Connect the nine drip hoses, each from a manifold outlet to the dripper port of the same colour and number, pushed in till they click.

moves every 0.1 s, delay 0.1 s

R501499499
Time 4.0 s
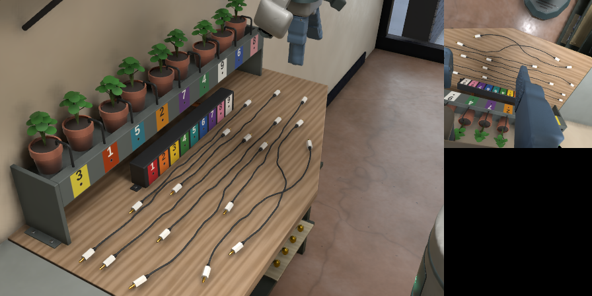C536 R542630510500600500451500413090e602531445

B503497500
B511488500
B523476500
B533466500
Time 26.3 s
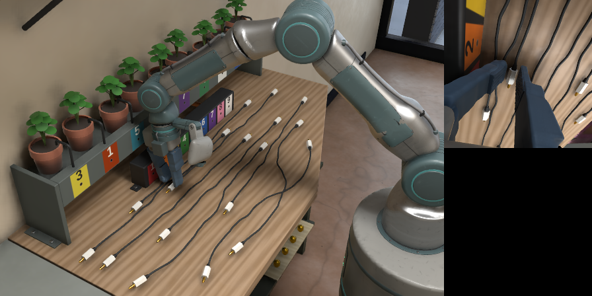C536 R473718513513599493585485450020e543605495

R501505500
R501504500
hold
R502502499
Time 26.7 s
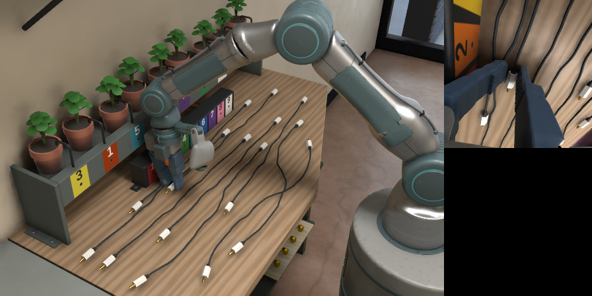C536 R473720513512599493585486450019e543606495

R502502499500500499481
hold
hold
hold
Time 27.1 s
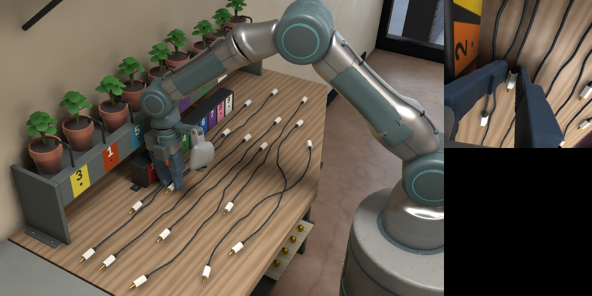C536 R473720513512599494585487449019e543606495

R502501499499500500500
hold
hold
hold
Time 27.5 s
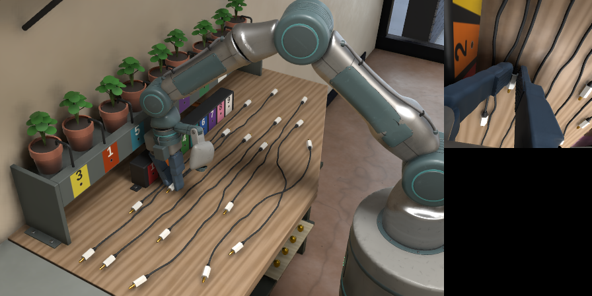C536 R473720513512599493585486450011e543606495

R504493498500504500500
R507483496499509499500
R512471492499517499500
R517465488498523498500
R520465485498527497500
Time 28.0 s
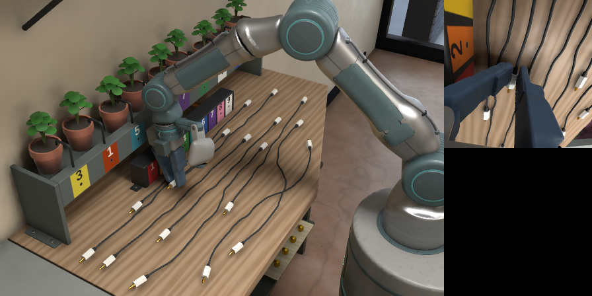C536 R475715511512599491578485440011e546602494

R520470485497529497500
R516477486497530497500
R511482489497530498500
R506488492497530498500
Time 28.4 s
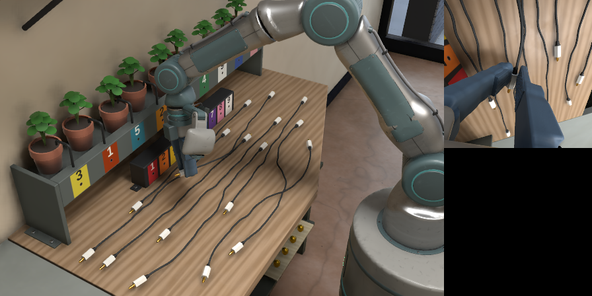C536 R483703506510598483548481415011e556594492

R501494495496530499500
R495500499496530499500
R490505502496529500500
R484512505497529500500
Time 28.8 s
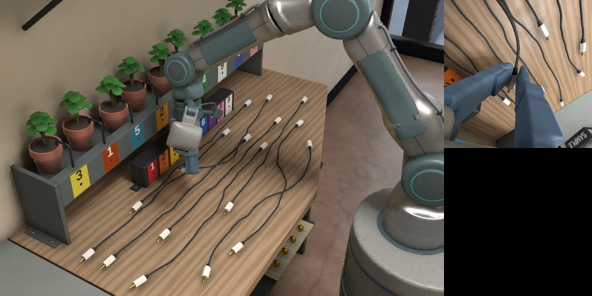C536 R483701503503597476509475403011e559591493

R479516508497530501500
R475521512497529501500
R473523514498527501500
R477521512498520501500
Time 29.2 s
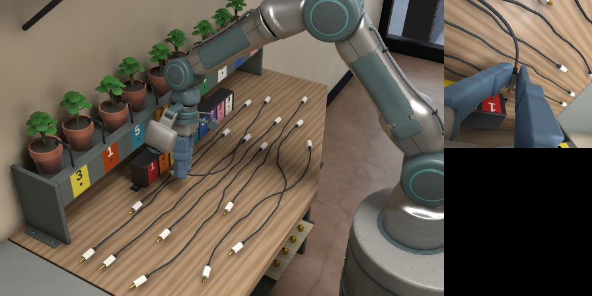C536 R475707506492596472470471409011e555595496

R483515509499514502500
R491507506500507502500
hold
hold
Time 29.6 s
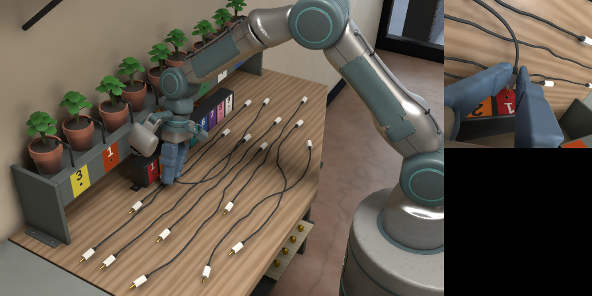C536 R467714510485595472451468419011e550600499

hold
hold
R499499501500499500500
R497499502501498500500
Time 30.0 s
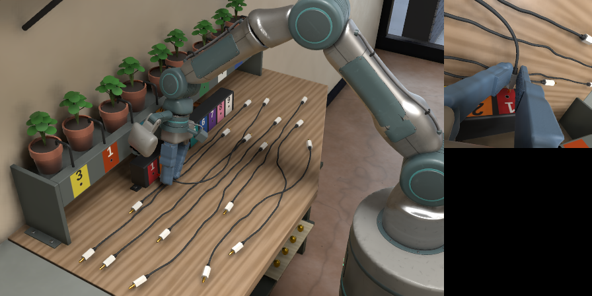C536 R467714510485595473451469419011e550600499

R496499503
R495499503
R494499504
R494499504
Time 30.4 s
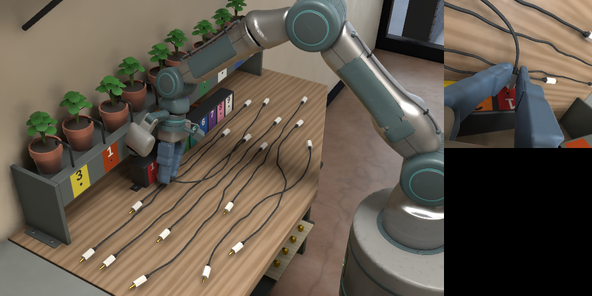C536 R465714512485595473452469417011e549601500

R494499504
R492498505500500501500
R490498506
R490498506501500502500
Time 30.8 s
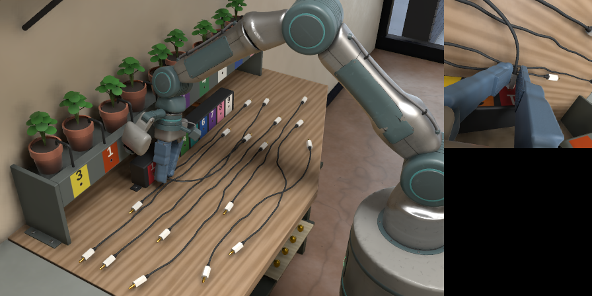C536 R463714513486595472452469418011e547603501

R491498506501501503500
hold
hold
R495497503
R497497501500500501500
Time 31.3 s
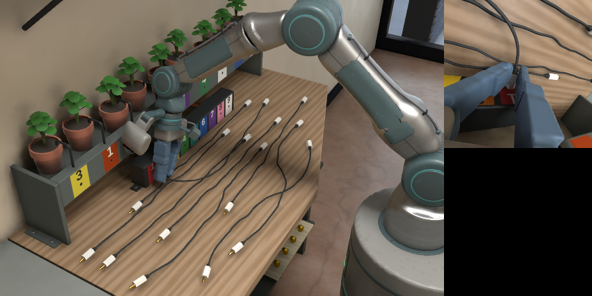C536 R463715513486595473453469418011e547604501

R498497500
hold
R495497502501501501500
R493497504
